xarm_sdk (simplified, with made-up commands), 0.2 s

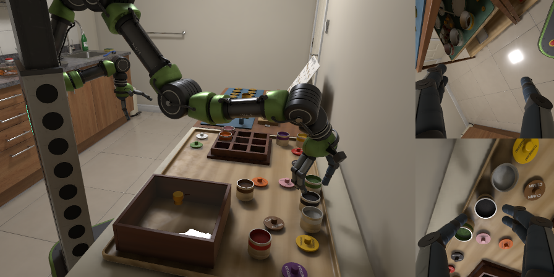R 397 -775 93, 0 0 -100, -97 23 0, 62, tips 0 -40 146, 12 39 146, -12 39 147. L 308 218 56, 57 0 -82, -82 0 -57, 126, tips 0 75 145, 12 -74 147, -12 -74 147. Base. Camera -215 -1165 510, 52 76 -40, 82 -57 1
right.set_servo_cartesian([396.7, -775.1, 92.8, -179.8, 0.1, -103.4])
right.set_gripper_position(415)
right.move_thumb(0.0, -40.2, 145.7)
right.move_index(11.5, 38.6, 146.4)
right.move_middle(-11.5, 38.5, 146.6)
left.set_servo_cartesian([307.7, 217.6, 56.4, -145.5, 0.1, -90.2])
left.set_gripper_position(850)
left.move_thumb(0.0, 75.2, 145.4)
left.move_index(11.5, -74.1, 146.5)
left.move_middle(-11.5, -74.1, 146.5)
base.move(0.0, 0.0, 0.0)

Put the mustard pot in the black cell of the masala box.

right.set_servo_cartesian([396.3, -774.5, 86.5, -179.8, 0.1, -103.4])
right.set_gripper_position(398)
right.move_thumb(0.0, -37.2, 145.7)
right.move_index(11.5, 36.6, 146.4)
right.move_middle(-11.5, 36.5, 146.6)
left.set_servo_cartesian([307.6, 217.7, 56.4, -145.5, 0.1, -90.2])
base.move(0.0, -0.1, 0.0)
